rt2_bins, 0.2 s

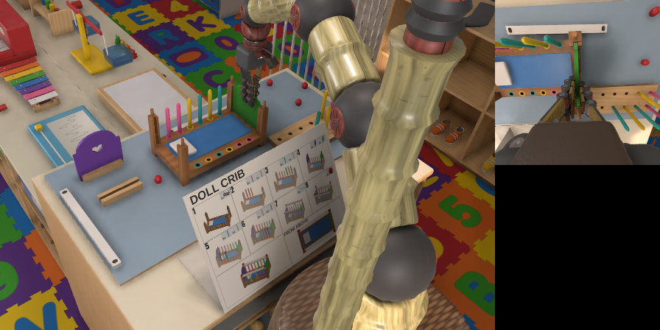R 764 -229 156, 1 -1 -100, 10 -100 1, 8. Base. Camera -199 460 1037, 58 -42 -70, -54 -84 5

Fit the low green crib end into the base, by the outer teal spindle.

0 128 128 128 128 128 128 196 128 128 128
